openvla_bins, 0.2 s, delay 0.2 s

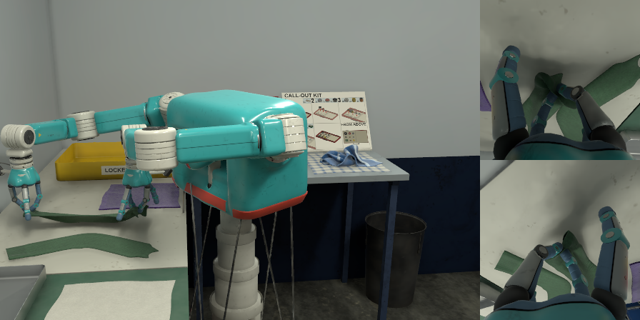R -619 141 1426, 1 97 26, 92 -11 38, 0, tips 0 -3 123, 75 0 122, 0 9 122, -76 0 122. L -291 142 1414, 1 97 25, 86 12 -49, 0, tips 0 1 123, 76 0 121, 0 -12 123, -81 0 120. Base. Camera 573, 0 -97 -26

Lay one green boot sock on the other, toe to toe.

135 106 112 126 123 127 0 128 128 128 128 128 128 128 128 128 128 128 128 133 105 117 128 123 127 1 128 128 128 128 128 128 128 128 128 128 128 128 128 128 128
